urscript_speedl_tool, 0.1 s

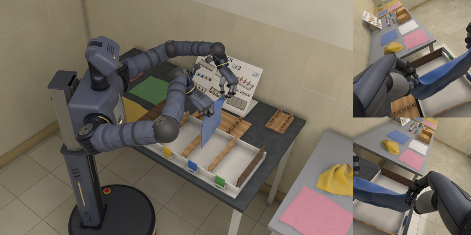R 154 995 1179, 16 96 22, 80 0 -60, 0, tips 14 43 122, 23 58 126, 6 59 125, -10 43 56, -22 41 51. L 253 1011 1318, -16 96 -22, -80 0 60, 0, tips 17 -42 123, 24 -56 125, 6 -54 123, -10 -43 56, -22 -42 51. Base. Camera 1336, 2 66 75, 100 -2 0

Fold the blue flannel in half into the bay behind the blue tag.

speedl(in_tool([0.000, 0.000, 0.000, 0.00, 0.00, 0.00]), a=5) # right
rq_move(255) # right
set_thumb([0.000, 0.000, 0.000]) # right
set_index([0.000, 0.000, 0.000]) # right
set_middle([0.000, 0.000, 0.000]) # right
set_ring([0.000, 0.000, 0.000]) # right
set_little([0.000, 0.000, 0.000]) # right
speedl(in_tool([0.000, 0.000, 0.000, 0.00, 0.00, 0.00]), a=5) # left
rq_move(255) # left
set_thumb([0.000, 0.000, 0.000]) # left
set_index([0.000, 0.000, 0.000]) # left
set_middle([0.000, 0.000, 0.000]) # left
set_ring([0.000, 0.000, 0.000]) # left
set_little([0.000, 0.000, 0.000]) # left
set_base([0.000, 0.000, 0.00])
